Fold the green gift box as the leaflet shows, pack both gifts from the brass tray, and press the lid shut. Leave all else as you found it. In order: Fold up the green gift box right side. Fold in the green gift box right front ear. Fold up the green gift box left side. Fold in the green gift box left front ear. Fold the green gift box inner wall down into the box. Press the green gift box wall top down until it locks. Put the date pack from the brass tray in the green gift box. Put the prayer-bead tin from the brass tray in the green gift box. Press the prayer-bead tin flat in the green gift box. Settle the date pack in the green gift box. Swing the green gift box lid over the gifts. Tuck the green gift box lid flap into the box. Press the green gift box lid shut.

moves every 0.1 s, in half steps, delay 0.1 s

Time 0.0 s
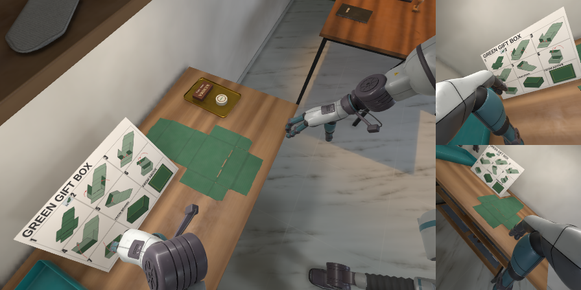C560 R579675360500600501402500519119t521486652i530630654m506630655e674535335 L450658263500600500598500482119t522514652i530370654m506370654e503645154

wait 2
R500496500 L500502500
R500492500e500492500 Le502496498
R500486500e502486500 Le504494498
R500482500e502484502 Le504490496
R500480500e500480500 Le504492496
R500476500e500476500 L500502500e506488497
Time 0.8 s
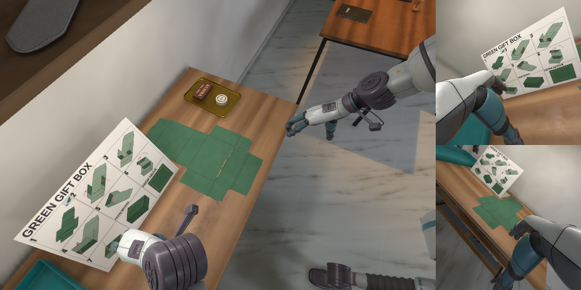C560 R579673360500600501402500519119t521486652i530630654m506630655e674532335 L450658263500600500598500482119t522514652i530370654m506370654e503644153

R500472500e500472500 Le506486497
R500468500e502470500 Le507484495
R500466500e502468500 L500502500e509484495
R500464500e502464500 Le509482495
R500460500e500460500 Le511480495
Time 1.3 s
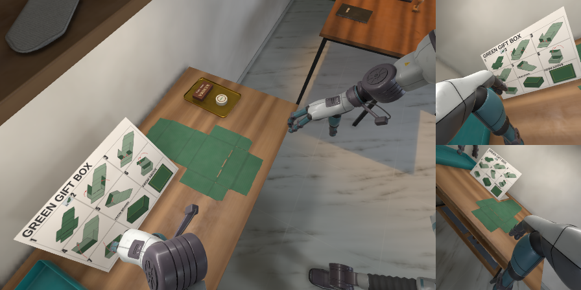C560 R579666360500600501402500519119t521486652i530630654m506630655e675525335 L450658263500600500598500482119t522514652i530370654m506370654e505641152

R500458500e502458500 Le511476495
R500456500e502456500 L500502500e511476495
R500454500e502456500 Le512476495
R500450500500500502500e504454498 L500504500e512476495
R500450500e496448496 Le512474495
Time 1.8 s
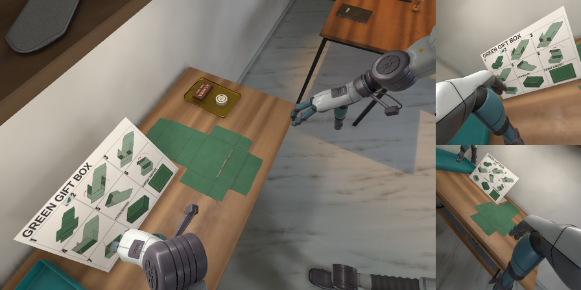C560 R579655360500600500402500519119t521486652i530630654m506630655e675515334 L450659263500600500598500482119t522514652i530370654m506370654e507635151

R500450500e494448495 Le514472495
R500450500e496448498 Le514470495
R500450500e500450500 Le516470495
R500452500e502452504 Le516470497
R500452500e503454506 Le518468498
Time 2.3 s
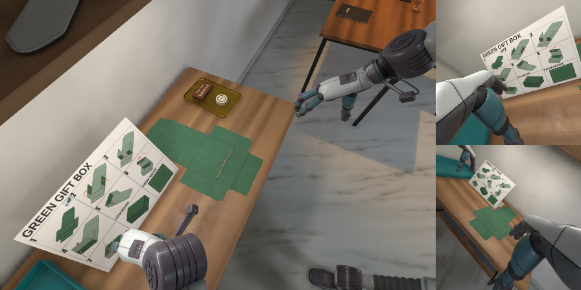C560 R579642359499600501402499519119t521486652i530630654m506630655e675502334 L450659263500600500598500482119t522514652i530370654m506370654e511627150

R500454500e505456511 Le520466500
R500456500e505456512 Le522462500
R500456500e507458515 Le522460500
R500458500e509460515 Le524460502
R500460500e509462517 Le526460504
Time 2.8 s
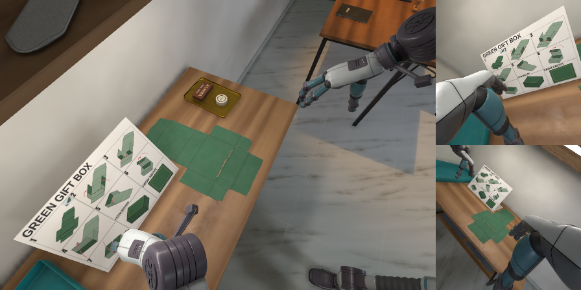C560 R579630359499600500402499519119t521486652i530630654m506630655e677491336 L450659263500600500598500482119t522514652i530370654m506370654e516618150

R500464500e506462519 Le528458507
R500468500e506466519 Le528458507
R500472500e507474515 L500498500e526466506
R502476500e505478509 Le522474506
R500478500e502480502 L500498500e518478506
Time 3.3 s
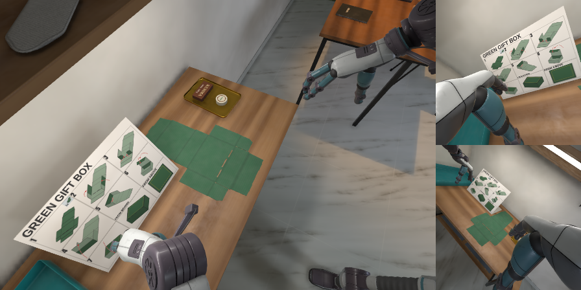C560 R579621360499600500402499519119t521486652i530630654m506630655e678482340 L450659263501600500598499482119t522514652i530370654m506370654e522608152

R500482500e500482500 L500494500e516480505
R500486500e498484500 L500494500e512484505
R500490500e498488500 L500496500e510488503
R500494500500500500500e496492500
R500498500500500498500e496496498
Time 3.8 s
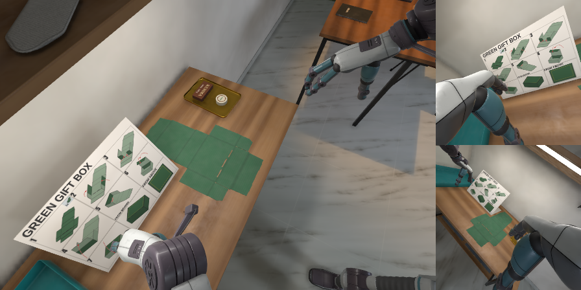C560 R579617360499600500402499519119t521486652i530630654m506630655e678478341 L450659263501600500598499482119t522514652i530370654m506370654e526604153

R500500500
hold
R498496500
hold
hold
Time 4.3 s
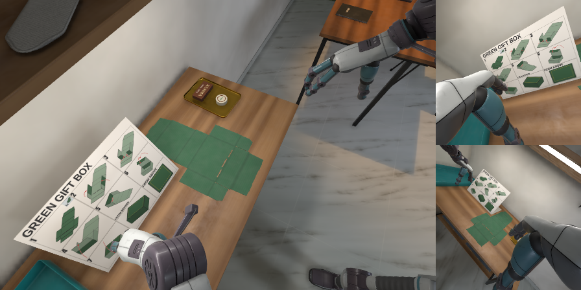C560 R579617360500600501402500519119t521486652i530630654m506630655e677477341 L450658263500600500598500482119t522514652i530370654m506370654e526603153

L500498498
L500498496 B501499499
L501498492 B502498498
L503498488 B503498498
L503498484500498500500 B503497497
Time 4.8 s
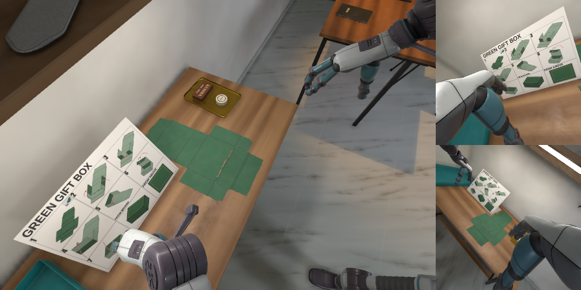C560 R579617360500600501402500519119t521486652i530630654m506630655e677477341 L450658263500600500598500481119t522514652i530370654m506370654e526603153

L504498480 B504496496
L504498476500498500500 B505496495
L505498472500498500500 B506495495
L505500468500498500500 B506494494
L503498464500496500500 B507493493
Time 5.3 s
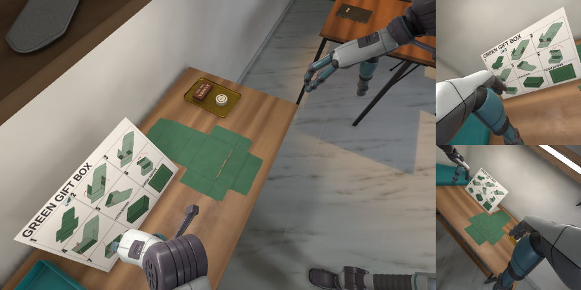C560 R579617363500600500402500520119t521486652i530630654m506630655e677477343 L450658263500600500598500481119t522514652i530370654m506370654e524604152

L505496462 B508493492
L510498461500496500500e503496462 B509492492
L508500455 B509492491
L508500453500496500500 B510491491
L509500449500496498500 B511491490
